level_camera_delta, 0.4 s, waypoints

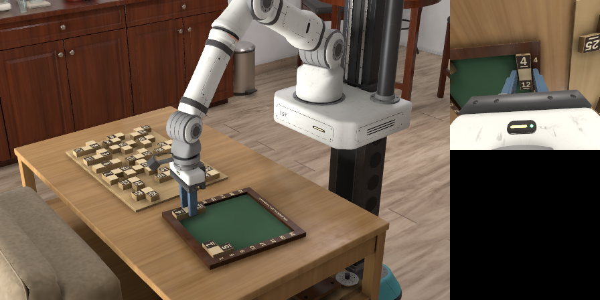R -106 807 1357, 0 100 0, -49 0 87, 33. Base. Camera 835, -1 43 90, 100 2 0

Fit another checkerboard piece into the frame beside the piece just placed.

R498481502500499500500 B500500500
